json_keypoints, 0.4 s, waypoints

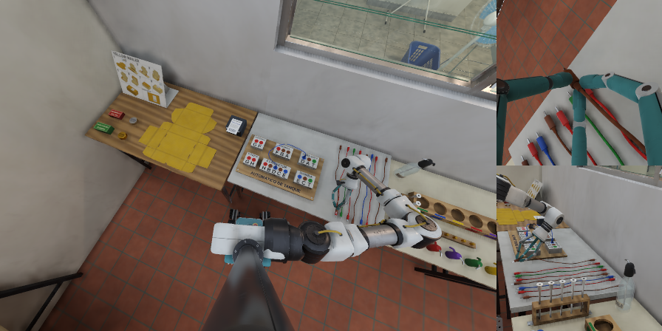R 220 -513 76, -67 11 -73, 72 -13 -68, 7, tips 0 -15 200, 6 3 200, -7 4 200. Base. Camera 40 -7 1106, 36 3 -93, 8 -100 -1
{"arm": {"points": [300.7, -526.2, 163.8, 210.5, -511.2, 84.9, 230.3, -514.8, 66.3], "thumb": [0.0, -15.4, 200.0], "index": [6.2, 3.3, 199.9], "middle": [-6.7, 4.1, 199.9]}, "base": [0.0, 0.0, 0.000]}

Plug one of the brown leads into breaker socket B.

{"arm": {"points": [304.1, -510.3, 316.6, 254.5, -498.9, 207.5, 272.8, -502.7, 200.6], "thumb": [0.0, -9.5, 198.5], "index": [5.4, 0.5, 199.3], "middle": [-4.3, -0.5, 198.5]}, "base": [-0.1, 0.0, 0.000]}
